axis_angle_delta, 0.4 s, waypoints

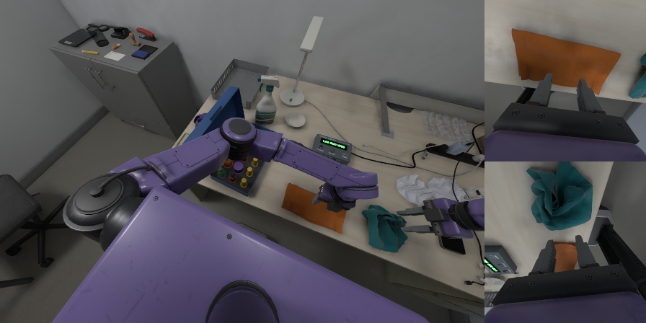R 400 -424 143, -6 24 -97, -96 -27 0, 40. L 366 -185 92, 0 0 -100, 3 -100 0, 49. Base. Head 25 62. Camera 109 27 697, 43 20 -88, 42 -91 0

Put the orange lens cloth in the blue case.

right position: 0.0 0.0 0.0
left position: 0.6 -0.1 -7.9; rotation: -0.05 -0.97 -0.24 0.1
